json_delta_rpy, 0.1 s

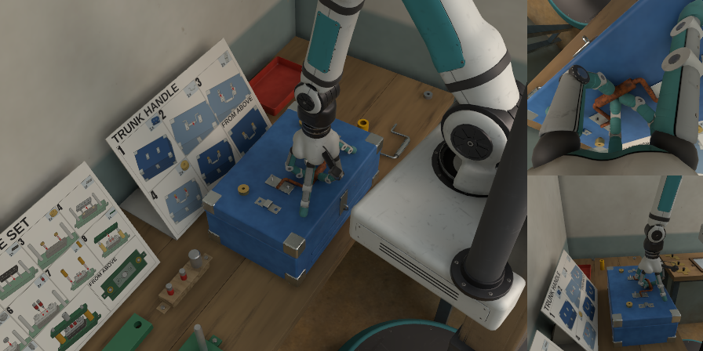R 389 31 152, 0 0 -100, 99 15 0, 13, tips 0 -15 132, 107 -35 134, 8 12 132, -8 12 132, -107 -35 134. Base. Camera -197 744 1213, 48 -45 -75, -73 -68 -5

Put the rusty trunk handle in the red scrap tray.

{"arm": {"position": {"x": -0.1, "y": 0.0, "z": 6.0}, "grip": 0.00}}
